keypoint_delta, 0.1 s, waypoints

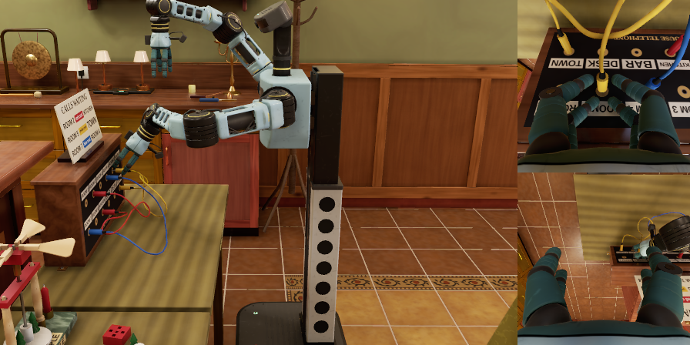R -338 271 1909, 0 100 0, 2 0 -100, 112, tips 19 -66 131, 19 66 131, -19 66 131, -19 -66 131. L -459 564 1722, -62 79 0, 1 0 -100, 23, tips 19 18 131, 19 -21 131, -19 -14 130, -19 14 130. Base. Camera 749, 0 32 95, 100 -1 0

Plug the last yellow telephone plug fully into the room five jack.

R501500500499500500499500500 L509500500500499506501500497t500500500i500503500m500497501r500504501 B500500500
